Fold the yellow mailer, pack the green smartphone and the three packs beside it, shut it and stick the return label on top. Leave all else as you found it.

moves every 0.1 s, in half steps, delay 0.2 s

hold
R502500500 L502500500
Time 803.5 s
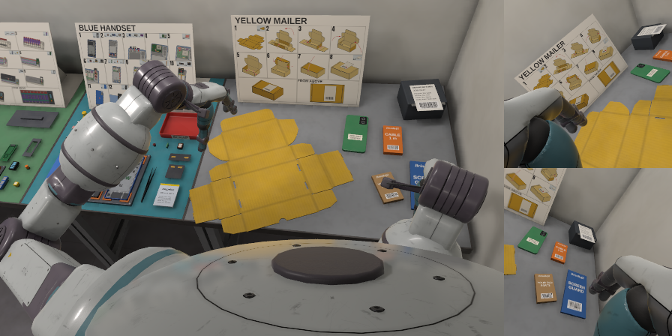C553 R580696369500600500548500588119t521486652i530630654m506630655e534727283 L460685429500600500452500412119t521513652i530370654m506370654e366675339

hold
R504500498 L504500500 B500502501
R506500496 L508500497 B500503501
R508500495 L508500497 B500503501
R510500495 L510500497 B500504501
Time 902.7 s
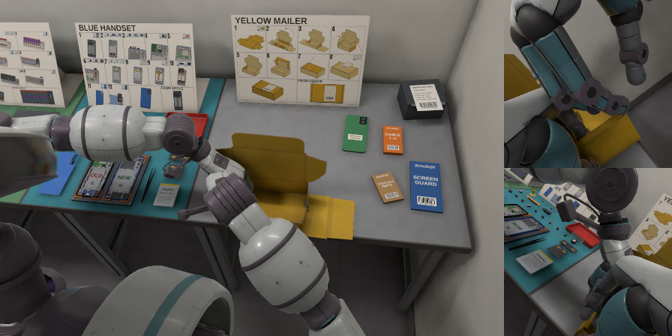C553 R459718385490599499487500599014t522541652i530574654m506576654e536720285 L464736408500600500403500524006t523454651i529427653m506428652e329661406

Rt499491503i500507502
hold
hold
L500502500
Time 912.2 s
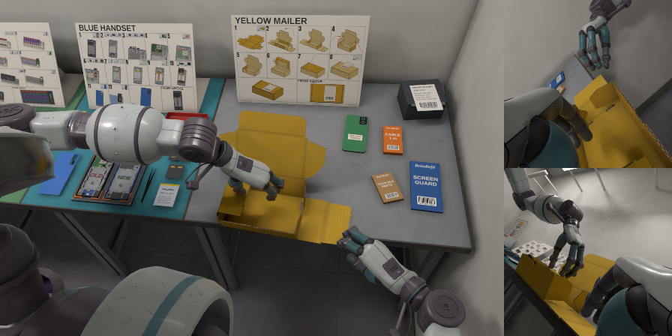C553 R542735362456567560462426555031t521532654i530583655m506584655e540701215 L482723402502598519402498519057t523480653i530403654m506402654e343660410

R491472515479510512500t500489500i500511500m500511500e543452490 Lt500506500
R488484521473512516500t500489500i500511500m500511500
R488490521469514517500t500488500i500511500m500511500
R488492523469516517500t501489500i500511500m500511500 Lt500506501
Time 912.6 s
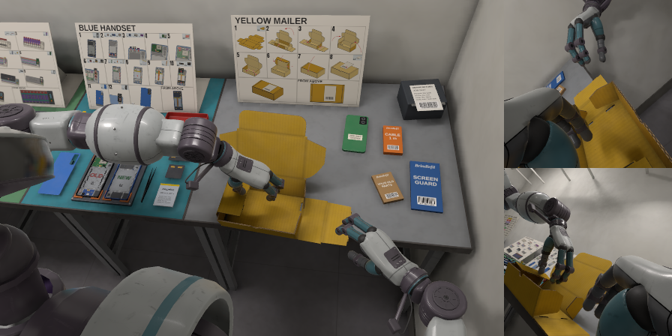C553 R540728365454572553472432568057t521519654i530597655m506597655e549691213 L482723402502598519402498519058t522481653i530403654m506402654e343660410

R488492525471516517500t501489500i500511500m500511500
R488494525471514517500t500489500i500511500m500511500e568420526
R488494523469514517500t500488500i500511500m500511500e575406536 Lt499506500
R488494525469514519500t500488500i500510500m500511500e570408544
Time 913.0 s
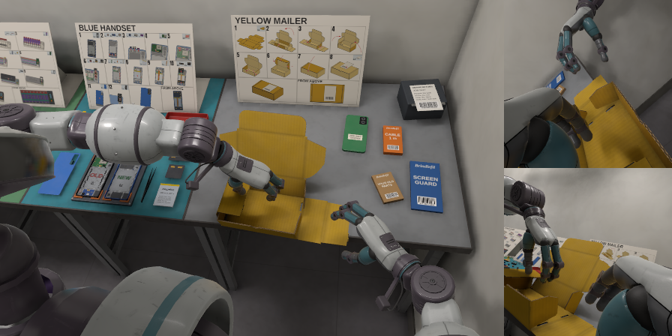C553 R537726369450576541488447584086t521505654i530612655m506611655e563675217 L482723401502598519402498519058t522481654i530403654m506402654e344660410

R486496525472514521500t500489500i500510500m500511500e559422551
R490500527478512524500t500490499i500510499m500510500e540452549
R494506529480508528500t500490497i500509497m500510498e522488540
R495508531485506531500t500492497i500506497m500508498e505522534
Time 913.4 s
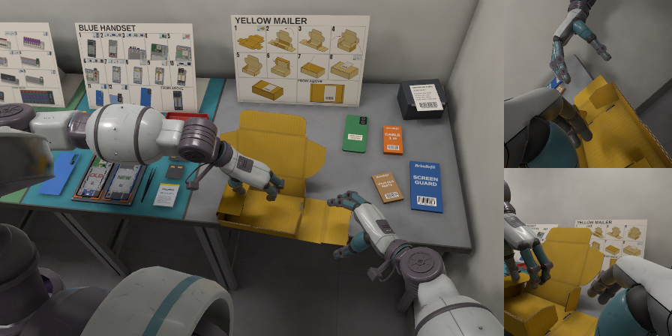C553 R534725374441575530505465594114t521491653i530626655m506626655e576659227 L482723401502598519402498519058t522481653i530403654m506402654e344660410

R495510531487506533500e494538529 L496512504
R494514529487506533500
R494512529487506533500
R492514529487506535500
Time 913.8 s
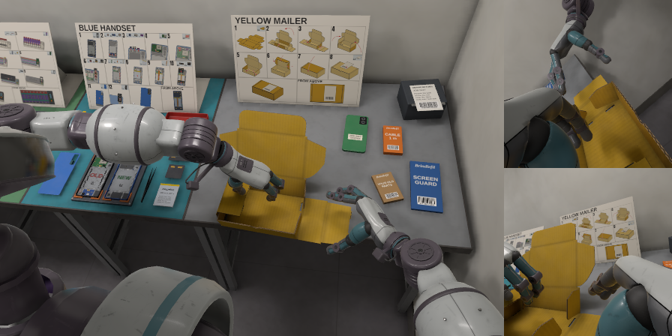C553 R532726380425561526516479596119t521484650i530627654m505633653e575665235 L482723402502598519402498519059t522482653i530403654m506402654e344660410

R493512531487506535500e480556524 Lt499504501
R494512529487506535500e476560520
R494512527487506531500e478550520
R495508516492504519500e487528513
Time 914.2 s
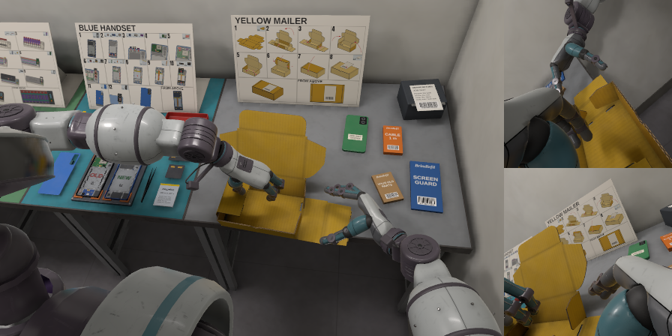C553 R531728386412541524524494597119t521483650i530627654m505633653e571677240 L482723401502598519402498519058t522481654i530403654m506402654e344660410

R499502508e496508504
R498502500500500500500 Lt498505500
R500500500
hold
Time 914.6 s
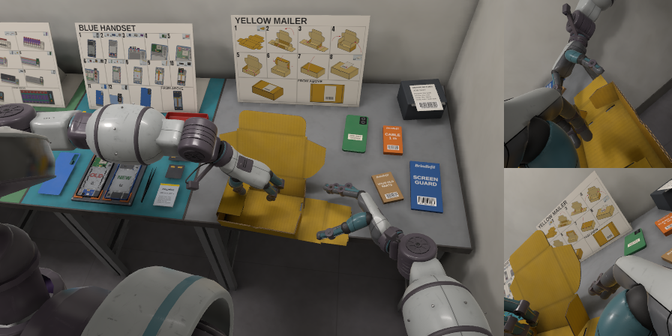C553 R530729388409534524525500597119t521483650i530627654m505633653e570681242 L482723401502598519402498519058t522481654i530403654m506402654e344660410

hold
hold
R500502502
Lt498505499
R500502502
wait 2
Rt500498499i500509496m500502499 Lt498505501
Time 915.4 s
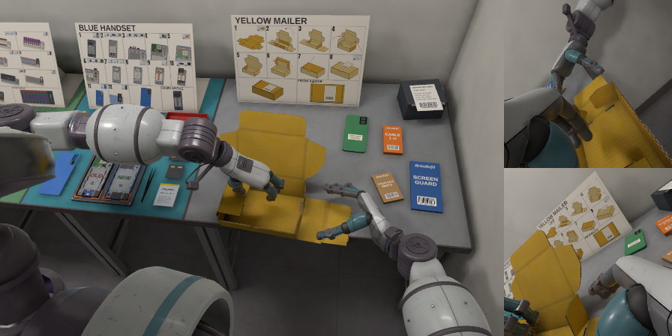C553 R530729388409534524525500597119t521483650i530627654m505633653e569681242 L482723401502598519402498519058t521481653i530403654m506402654e343660410

Rt500495497i500511494m500505497
Rt500491495i500509495m500508495 Lt498504501
Rt499490494i500508494m500510493
Rt500489494i500513491m500511492
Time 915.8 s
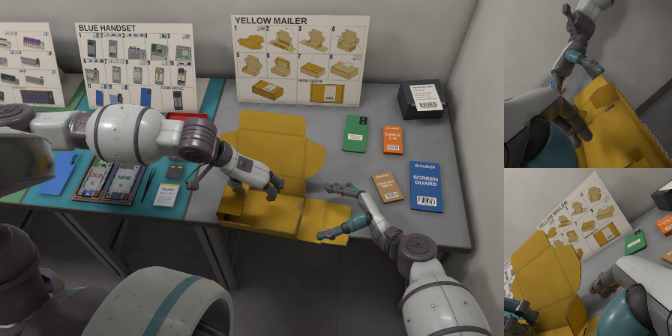C553 R530729388409534524525500597119t521480648i530635651m505637651e569681242 L482723401502598519402499519058t521481653i530403654m506402654e343660410

Rt500489493i500515489m500511491
Rt500489490i500514488m500511490
Rt500490490i500512489m500511490
Rt500493493i500509492m501508493
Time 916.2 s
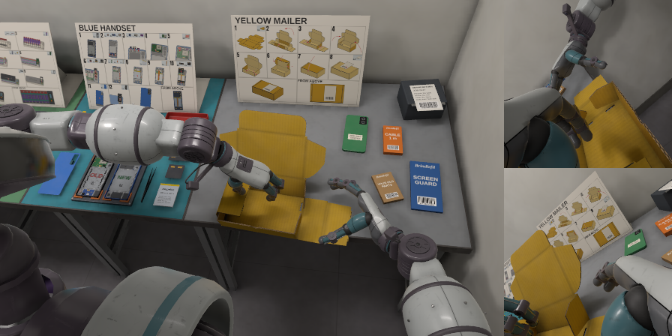C553 R530729388409534524525500597119t521465640i530649640m505650641e569681242 L482723401502598519402498519058t521481653i530403654m506402654e343660410

Rt500495496
Rm500502498
Rt500499498
R481510508
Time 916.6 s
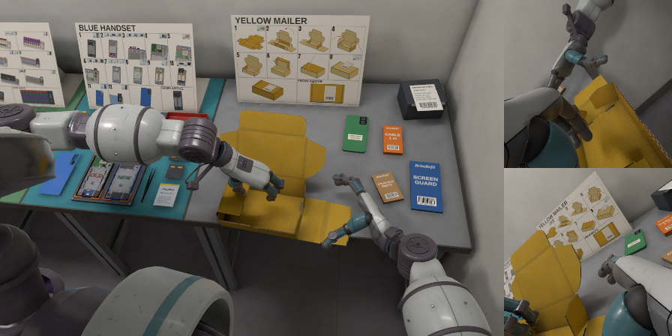C553 R530729388409534524525500597119t521456631i530660631m506660632e569681242 L482723401502598519402498519058t521481653i530403654m506402654e343660410

R453522516
R436528522
R436528522e488524521
R443522517
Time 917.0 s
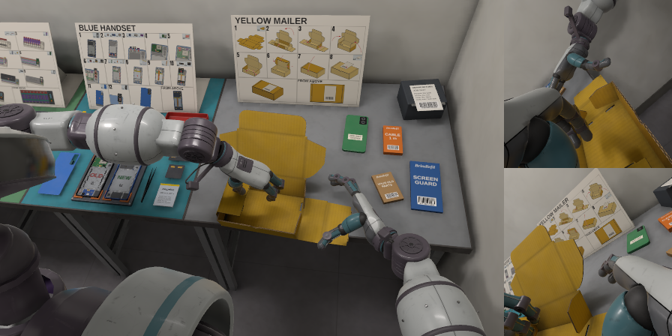C553 R523732390409534524525500597119t521456630i530660631m506660631e567686244 L482723401502598519402498519058t521481653i530403654m506402654e343660410

R451514514
R457512512
R463508511t501500501i500499501m500500501
R472504506t501504503i500495504m500496504
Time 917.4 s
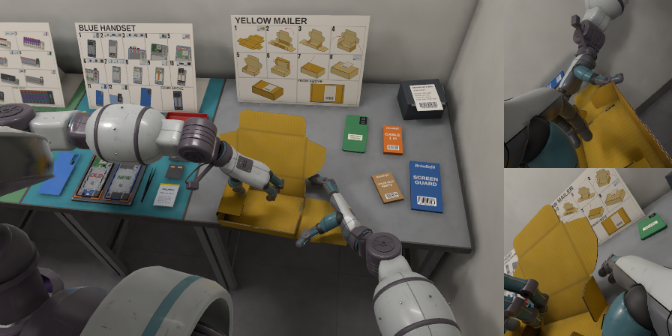C553 R511736394409534524525500597119t521456630i530660631m506660631e565690248 L482723401502598519402498519058t521481653i530403654m506402654e343660410

R488500501t500507508i500492507m500492507 Lt501502500
R498498496t500512510i500490509m500490509 Lt502499500
R499498494t500511509i500489509m500489509 Lt503501500
R499496494t501504504i500501499m500489509 L494494503496502494500t503496500i500501500m500501500
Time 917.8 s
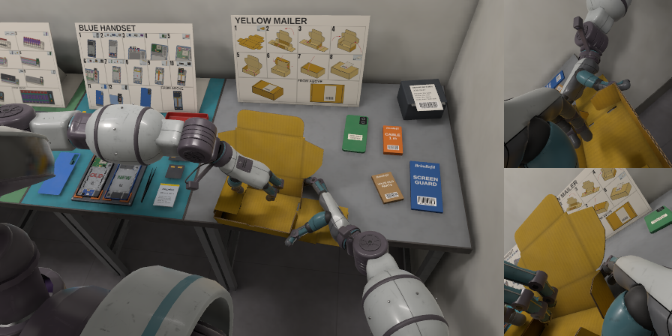C553 R507737395409534523525500597119t521459634i530654636m506655637e565690248 L482724402502598519402498519063t518486653i530403654m506402654e343660410

R502496496t501497496m500489508 L488476505487504487500t502495500i500502500
R502496498m500489508 L485464507483506483500t502486499i500508499m500504499
R502498498m500489507 L481460510482506481500t502478497i500514498m500508498
R504498498m500489505 L473456514482506479500t500501500i500498500m500499500
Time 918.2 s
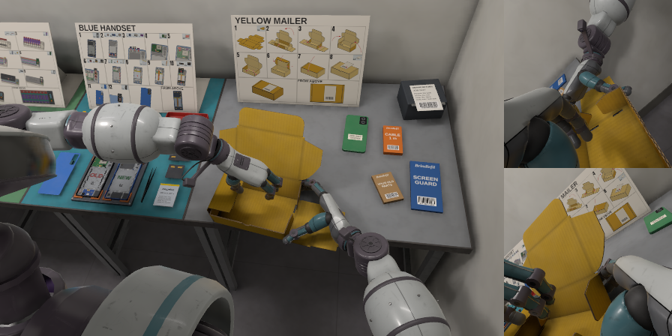C553 R507736394409534524525500597119t522463637i530653637m506641648e565689247 L481720402508599513402505521058t521482653i530404654m506403654e337659409

R506496497t500501500m500498500 L463454515482506479500t499508501m500497501
R506496497t500511507i500492504m500498499 L451454518482506479500
R504498498t500521512i500485507m500494500 L442460521482506481500
R504500500t500527514i500481508m500489501 L430474524484504481500t500501500
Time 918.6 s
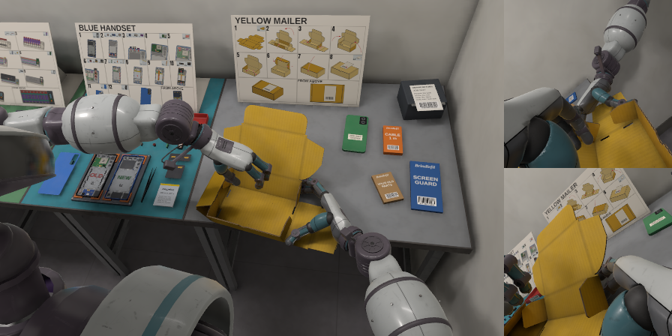C553 R508735393409534524525500597119t522462635i530654636m506632653e566689247 L475710404523597500406523524053t521478653i530406654m506404654e324657404

R504500500t500523509i500485506 L422488525488502483500e420510453
R504498500t500523506i500484507m500489502 L412504526493502487500e421510449
R504498500t501520503i500487507m500490502 L408510526495500486500e423514442
Rt500516502i500489506m500492501 L429512520495500490500e444512455
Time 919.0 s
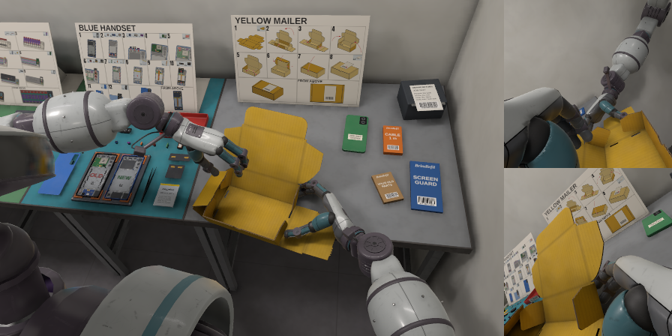C553 R509735393409534524525500597115t522491650i529633645m506621653e566688246 L460704409536593491410537524056t521480653i530404654m506404654e307659394

Rt500514501i500488506 L469508511
R502500500t499483500i501502504m500513499 L496504502
Ri501504503
Ri501507500
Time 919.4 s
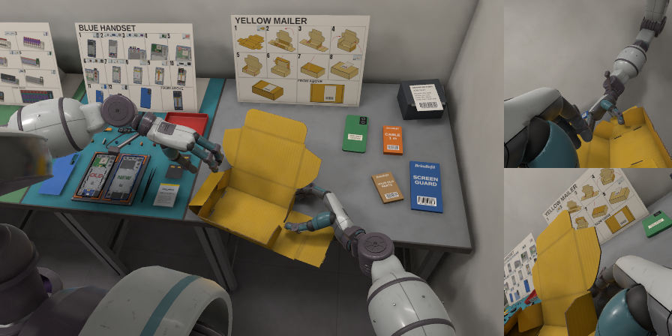C553 R509734393409534524525500597083t522512654i529618654m506613655e566688246 L448706413542590489413543523056t521480653i530404654m506404654e299661389

Rm500503500
Ri501502499 L498500500
hold
Ri500501500
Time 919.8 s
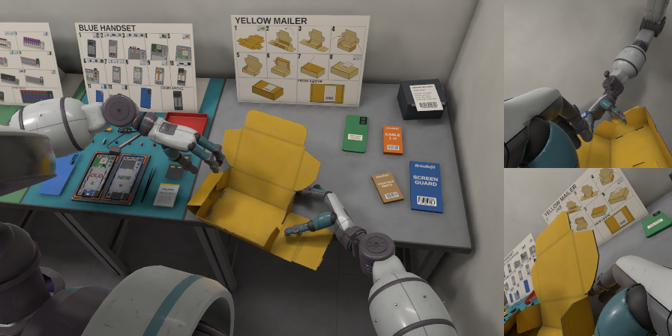C553 R510735393409534524525500597114t521491653i530626655m506626654e566688246 L448706412541591489412543523056t521480653i530404654m506404654e300661389

hold
Ri499499500
R500498498
Ri500499500
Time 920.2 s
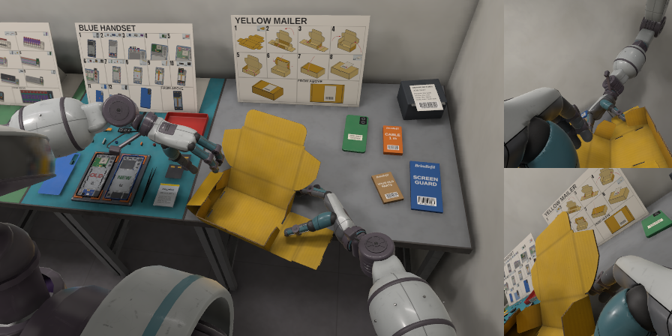C553 R510735393409534524525500597115t521491653i530627654m506626654e566688246 L448706412541591488412542523056t521480653i530404654m506404654e300661389

hold
L502500500
hold
R506500497 L502502496500496502500t500498500i500501500m500502500
